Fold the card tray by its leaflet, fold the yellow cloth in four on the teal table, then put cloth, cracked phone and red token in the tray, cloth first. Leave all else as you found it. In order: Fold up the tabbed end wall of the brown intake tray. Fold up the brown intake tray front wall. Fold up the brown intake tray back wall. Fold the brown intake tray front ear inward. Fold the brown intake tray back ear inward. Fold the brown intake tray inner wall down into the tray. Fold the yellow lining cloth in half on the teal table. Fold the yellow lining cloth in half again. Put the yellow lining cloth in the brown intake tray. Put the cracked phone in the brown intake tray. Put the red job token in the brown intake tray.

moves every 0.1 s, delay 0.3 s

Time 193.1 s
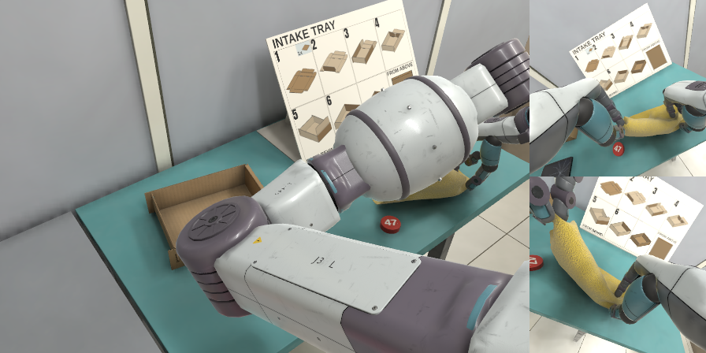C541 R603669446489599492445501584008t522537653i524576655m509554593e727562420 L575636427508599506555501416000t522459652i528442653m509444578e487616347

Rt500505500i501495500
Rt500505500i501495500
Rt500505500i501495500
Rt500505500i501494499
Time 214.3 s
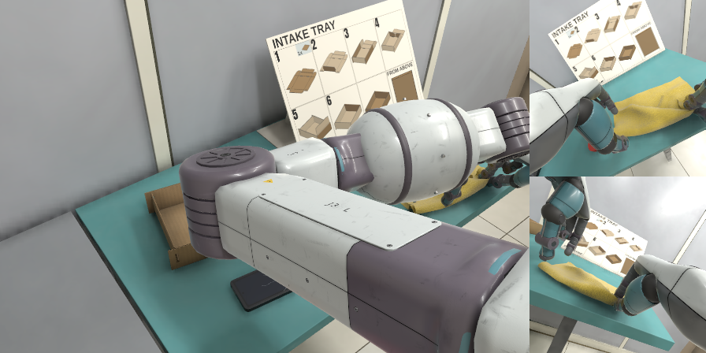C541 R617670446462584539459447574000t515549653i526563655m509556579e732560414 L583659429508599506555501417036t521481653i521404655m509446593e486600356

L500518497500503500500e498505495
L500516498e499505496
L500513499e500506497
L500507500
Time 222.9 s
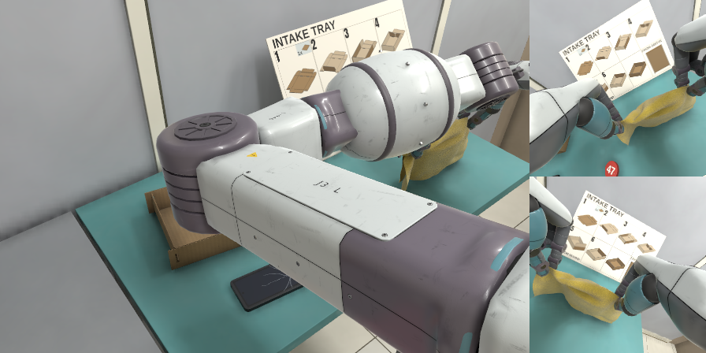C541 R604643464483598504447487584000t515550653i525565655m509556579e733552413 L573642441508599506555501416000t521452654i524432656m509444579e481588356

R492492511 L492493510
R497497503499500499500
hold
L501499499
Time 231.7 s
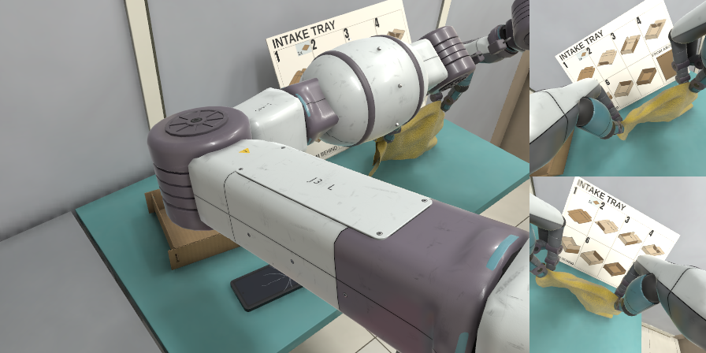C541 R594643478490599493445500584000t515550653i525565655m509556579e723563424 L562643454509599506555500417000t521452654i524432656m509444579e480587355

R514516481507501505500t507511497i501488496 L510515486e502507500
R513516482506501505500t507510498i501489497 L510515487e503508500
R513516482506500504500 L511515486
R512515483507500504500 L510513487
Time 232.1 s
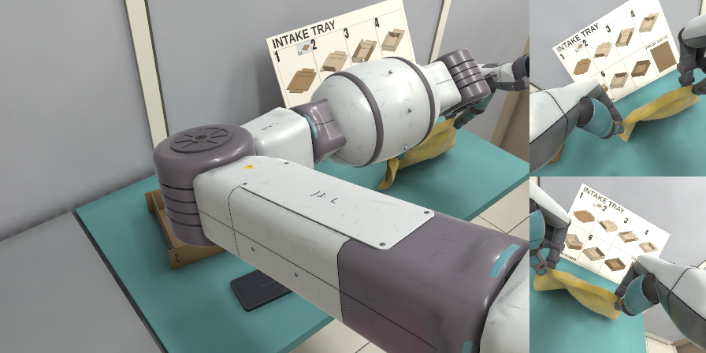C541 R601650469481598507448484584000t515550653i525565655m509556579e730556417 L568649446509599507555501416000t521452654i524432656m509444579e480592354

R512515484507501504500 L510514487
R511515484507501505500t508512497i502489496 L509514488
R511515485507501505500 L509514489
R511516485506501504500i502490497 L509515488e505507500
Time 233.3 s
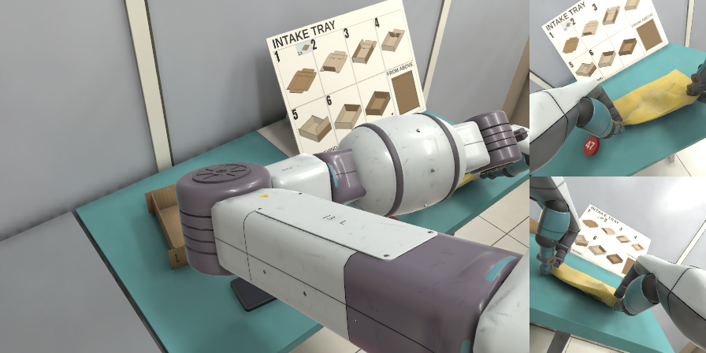C541 R615668450464586536458450576000t515549653i525563655m509556579e732558415 L579667430508599506555501417000t521452654i524432656m509444579e485604353

hold
Rt507511497 L500505500
Ri501490497
hold
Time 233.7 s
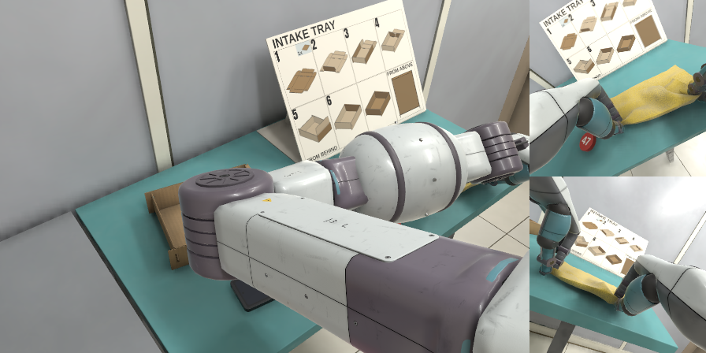C541 R615670448462584539459447574000t515549653i525564655m509556578e731561416 L580670429508599507555501417000t521452654i524432656m509444579e485606352

hold
Rt507502499i500499499m500499503
R500500500t507486501i498517502m500498509
R500499500t507481501i497528500m500499508
Rt504475500i497527500m500499510
R500500500t501475499m499500507
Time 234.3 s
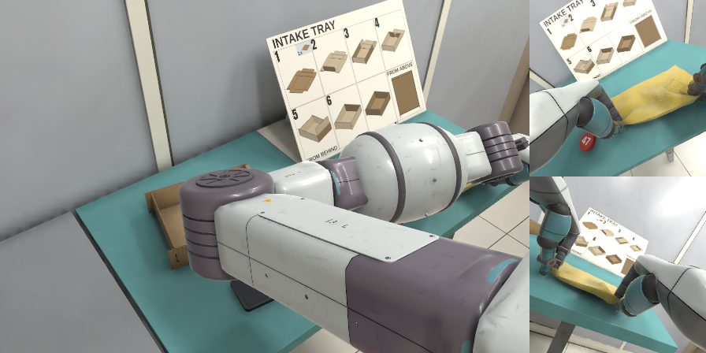C541 R615670448462584539459447574000t515548653i525564655m509555580e731561416 L580670430508599507555501417000t521452654i524432656m509444579e486606353

R501501500t501475499m500499504
R501501500t500477500m500501502
Rt499479501
R501502500t499481502
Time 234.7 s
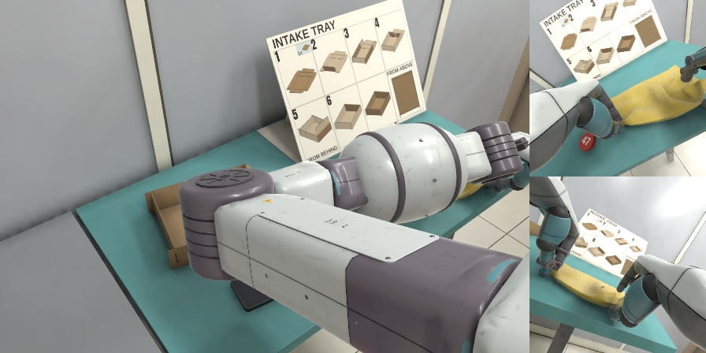C541 R615669448462584539459447574018t522534652i522592655m509554591e731560416 L580670430508599507555501417000t521452654i524432656m509444579e486606353

R502501499t498482502
R504499497499500499500
R505496495498500498500t497484501
R506490495497499497500t497487501
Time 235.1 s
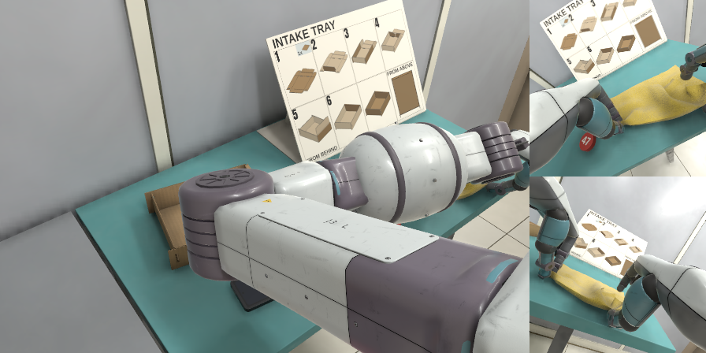C541 R615668448462584539459447574030t523523651i522593655m509555593e731559415 L580670430508599507555501417000t521452654i524432656m509444579e486606353

R506483498495499496500t497492501
R503475503491499494500t499506501
R500472506489497493500t501513500e513470478
R496480507492491494500t502513500e510479482
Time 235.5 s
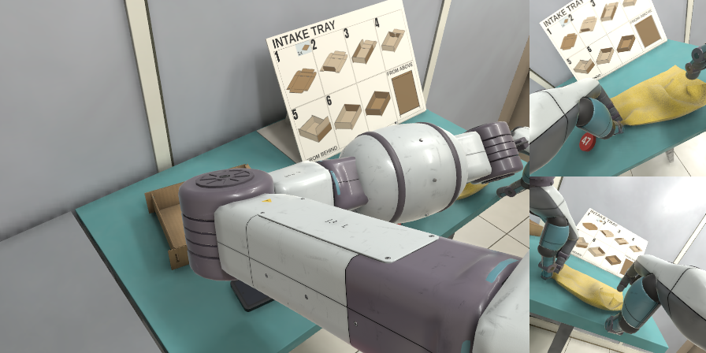C541 R618664446464586536457451576045t521508653i522593655m509555593e733555413 L580670430508599507555501417000t521452654i524432656m509444579e486606353

R494492507495485496500
R495500507496483496500t500504500
R494501507496482497500
R494501507497482497500
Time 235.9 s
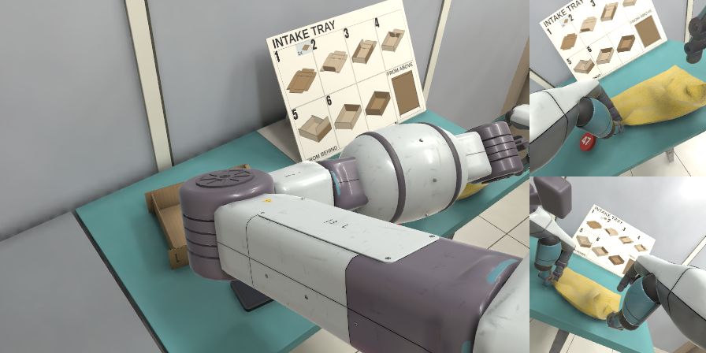C541 R617656447470593522446465577034t521520654i522594655m509555593e738544405 L580670429508599507555501417000t521452654i524432656m509444579e486606353

R494500507497482497500
R494500507497482496500
R493501507498483496500
R493501506498485497500
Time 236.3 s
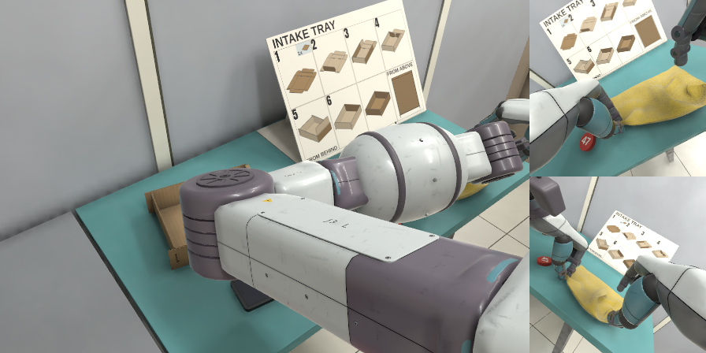C541 R615656449471595510427471561031t521522654i522594655m509555593e737541405 L580670430508599507555501417000t521452654i524432656m509444579e486606353

R494500505498487498500
R495500505499488498500
R495500505499487497500
R494501504499486496500
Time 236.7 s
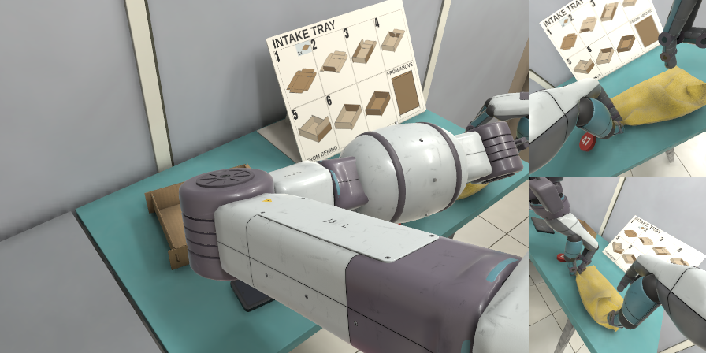C541 R612656451475597500413477543031t521522654i522594655m509555593e733538410 L580670430508599507555501417000t521452654i524432656m509444579e486606353

R493501505499485496500e484497516
R493501505499484496500e487503514
R493500506499483496500e486504515
R493501505499483496500e485505516
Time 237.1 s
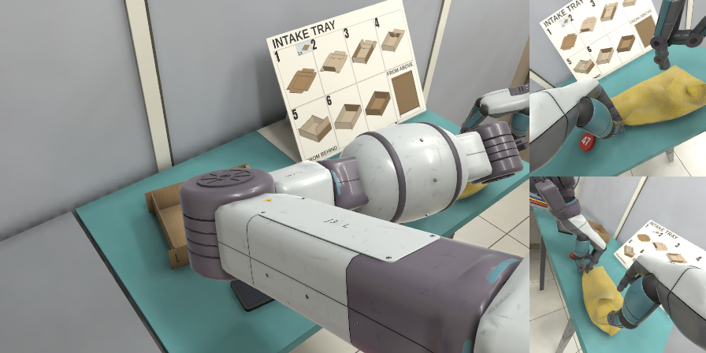C541 R610656452479598495405481525031t521522654i522594655m509555593e726534417 L580670430508599507555501417000t521452654i524432656m509444579e486606353

R493501505500484496500e487508514
R493501505500484496500
R493500505500484495500
R493500505500484495500
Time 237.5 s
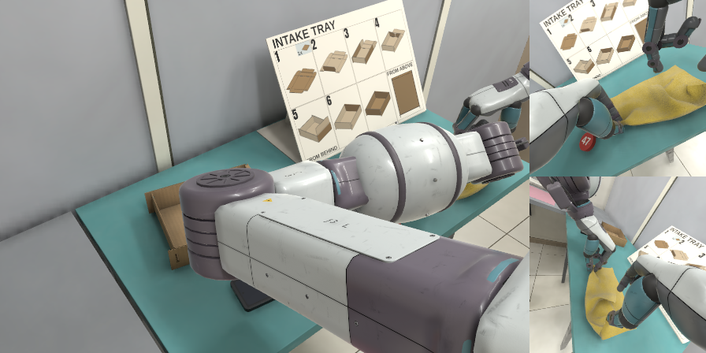C541 R608656454487599490401487501031t521522654i522594655m509555593e720536424 L580670430508599507555501417000t521452654i524432656m509444579e486606353

R493501505501484496500e480500516
R492501505501484497500e474493518
R491500505501483496500e470489519
R492500504501483496500e467490519
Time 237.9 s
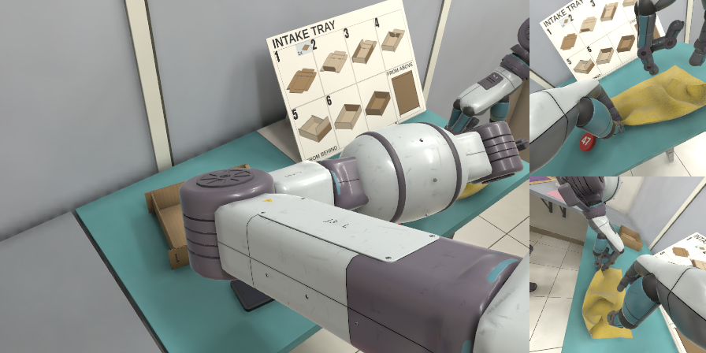C541 R605656456496599488403493477031t521523654i522594655m509555593e715540430 L580670430508599507555501417000t521452654i524432656m509444579e486606353

R492501504501483496500e468489517
R494501503501489498500
hold
hold
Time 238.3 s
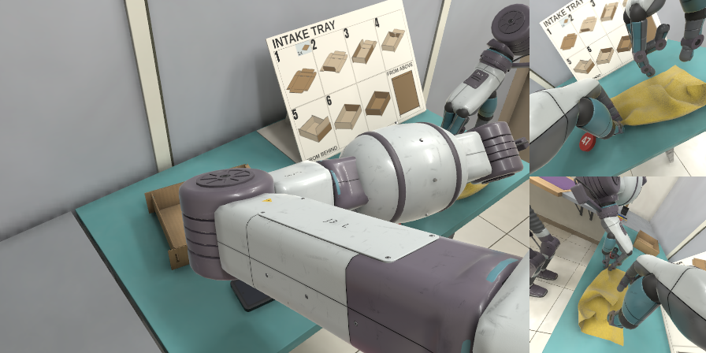C541 R603657458504599491411499454031t521523654i522594655m509555593e703536437 L580670430508599507555501417000t521452654i525432656m509444579e486606353

R501500500
hold
hold
hold
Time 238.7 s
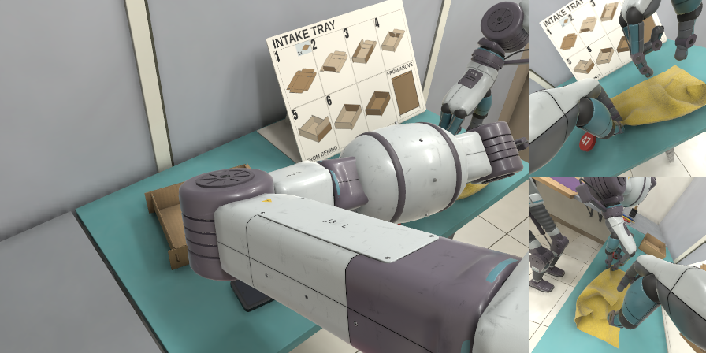C541 R602657458506599492415501448031t521523654i522594655m509555593e697535440 L580670430508599507555501417000t521452654i524432656m509444579e486606353

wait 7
L500504499
L501504498t502491496i502508497m500501503
L502504497t501511499i498486500m500500507
L502504496t501524499i497477500m500503510
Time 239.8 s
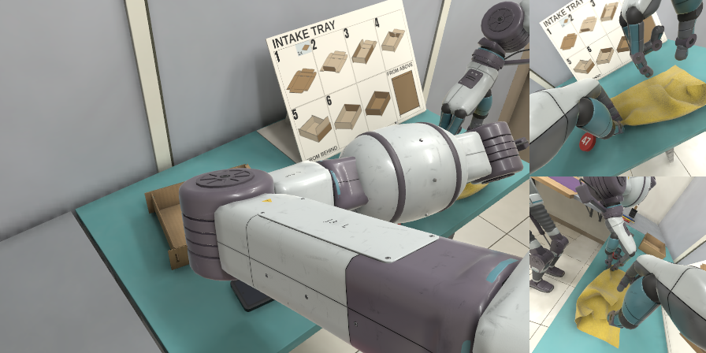C541 R602657458506599492415501448031t521523654i522594655m509555593e698535440 L580670430508599507555501417000t521452654i525432656m509444579e486606353

L502504496t500529500i497476499m500501510
L501503497t500519500i497474499m500500507
L501503498t500507500i498480498m500500503
L501503498i498485499m500500501
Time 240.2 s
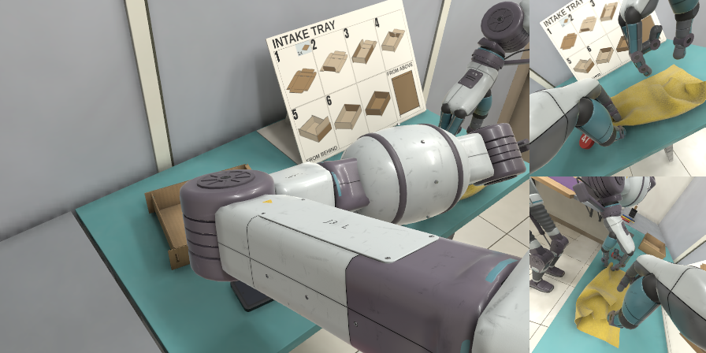C541 R602657458506599492415500448031t521523654i522594655m509555593e698535440 L581670428508599507555501417013t522466653i523421655m509446588e486606353

L502503498
L502503497i500504501
L503503497i501509501
L503503497i501509501
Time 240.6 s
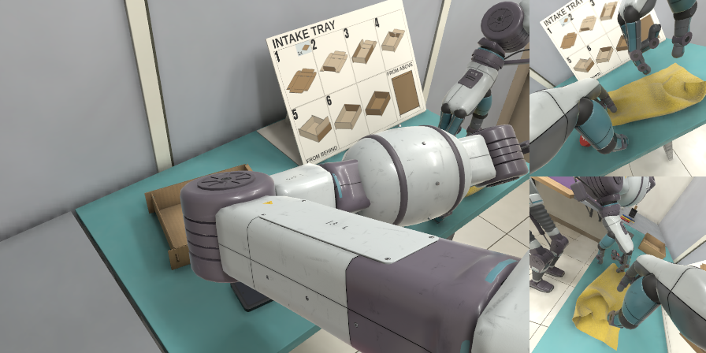C541 R602657458506599492415500448031t521523654i522594655m509555593e698535440 L581670427508599506555501417036t521478653i521397653m509446592e486607352

L503503497t500504501i501507501
L502503497i500506501
L502503497
L502504497t500503500
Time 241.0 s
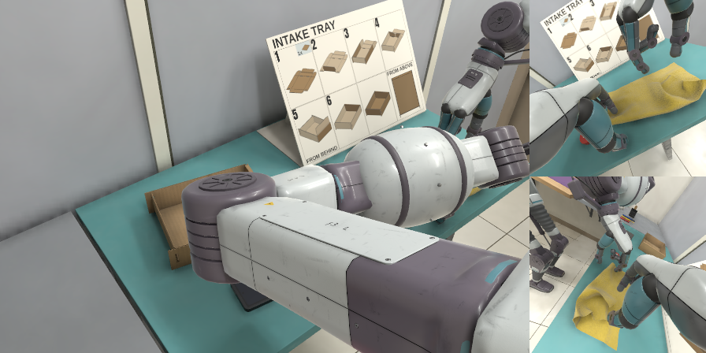C541 R602657458506599492415501448031t521523654i522594655m509555593e698535440 L582670426508599507555501417031t521476653i521403654m509446592e486607352

L502504497i500504500
L502502497e500499501
L502496497i501503499e499495502
L501487499t500499500
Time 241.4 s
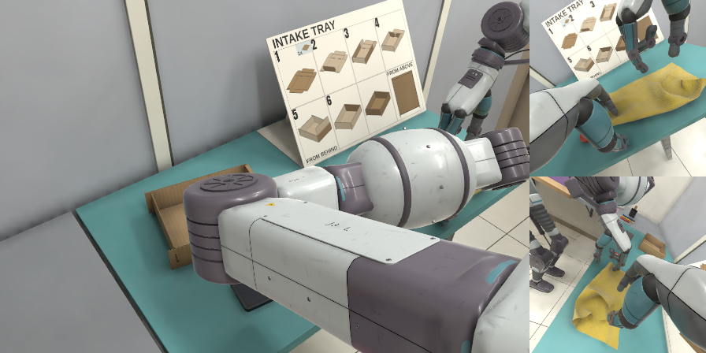C541 R602657458506599492415501448031t521523654i522594655m509555593e698535440 L583670426508599507555502417033t521479654i521406655m509446592e487607352

L498478501i500499500
L495475501t500498500i499497500
L492474502e491484501
L491475502e491483501
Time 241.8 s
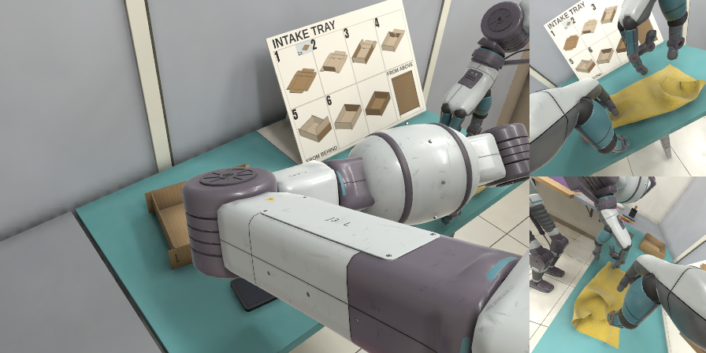C541 R602657459506599491415500448031t521523654i522594655m509555593e698535440 L583668425508599507555501417033t521480654i522409654m509446592e486606353

L494484502
L498494501
hold
hold
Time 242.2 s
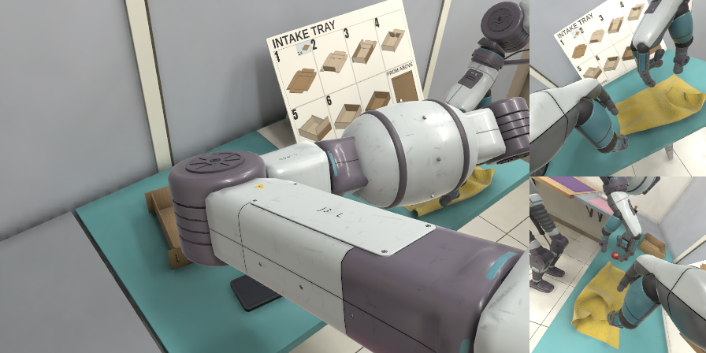C541 R602657458506599492415500448031t521523654i522594655m509555593e698535440 L580656425508599507555501417032t521479654i521406655m509446592e483600354

R516494511t500499500i499501500 L512503511500506500500t500501500i500498500
R532488523t500497500i499503500 L523505521500512500500t500503500i500496500e513496513
R539485529 L529506526499515501500e516493517
R540486529 L529506526500516501500e516493516
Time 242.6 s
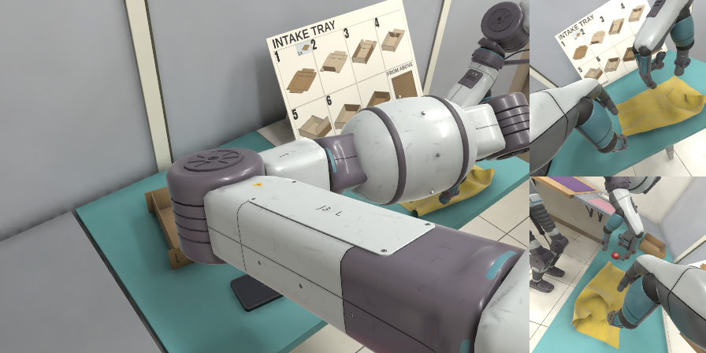C541 R602657459506599491415501448031t521523654i522594655m509555593e698535440 L580655426508599506554501416032t521479654i521406655m509446592e483599354

R539486529 L527506525500515500500e516495515
R537485528 L525505525500515500500e516498513
R538485528500500498500 L526506525500515500500e519513508
R536486526 L527507525500515500500e521528503
